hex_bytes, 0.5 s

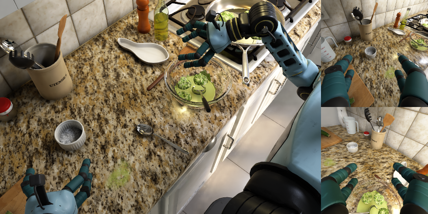R 68 587 613, -86 50 6, -1 -13 99, 73, tips 19 -43 129, 19 46 130, -19 46 130, -19 -46 130. L -208 573 224, -17 52 84, 98 0 19, 97, tips 19 58 133, 19 -55 134, -19 -55 134, -19 55 134. Camera 825, 0 82 57, 100 0 0

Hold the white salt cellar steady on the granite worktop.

88146FB0C7204E8A12B788008C57568007237318007227318008DE731754752B2E7547FF8690518008427E68007917D78007917D780086F7D7
